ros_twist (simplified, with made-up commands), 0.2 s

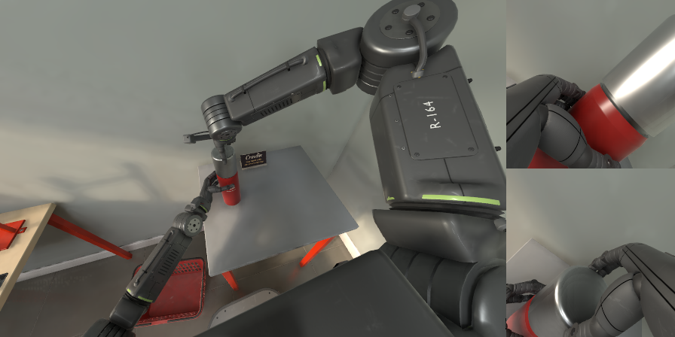R 522 -77 276, -2 1 -100, 99 -16 -2, 68, tips 11 1 104, 20 82 106, 5 82 105, -9 36 47, -18 35 43. L 522 -74 147, 15 -99 0, -99 -15 0, 69, tips 13 1 105, 18 -81 106, 4 -81 106, -10 -81 103, -24 -79 90. Base. Camera 126 -29 641, 62 -23 -75, -35 -94 0

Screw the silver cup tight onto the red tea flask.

right_twist: {linear: {x: 0.002, y: 0.005, z: 0.000}, angular: {x: 0.01, y: 0.01, z: -1.98}}
right_gripper: {position: 0.054}
right_thumb: {thumb_x: 0.010, thumb_y: 0.000, thumb_z: -0.001}
right_index: {index_x: 0.000, index_y: 0.000, index_z: 0.000}
right_middle: {middle_x: 0.000, middle_y: 0.000, middle_z: 0.000}
right_ring: {ring_x: 0.000, ring_y: 0.000, ring_z: 0.000}
right_little: {little_x: 0.000, little_y: 0.000, little_z: 0.000}
left_twist: {linear: {x: 0.000, y: 0.003, z: 0.000}, angular: {x: 0.00, y: 0.00, z: 0.00}}
left_gripper: {position: 0.054}
left_thumb: {thumb_x: 0.000, thumb_y: 0.000, thumb_z: 0.000}
left_index: {index_x: 0.000, index_y: 0.000, index_z: 0.000}
left_middle: {middle_x: 0.000, middle_y: 0.000, middle_z: 0.000}
left_ring: {ring_x: -0.004, ring_y: -0.007, ring_z: -0.001}
left_little: {little_x: 0.000, little_y: 0.000, little_z: 0.000}
cmd_vel: {linear: {x: 0.000, y: 0.000}, angular: {z: 0.00}}
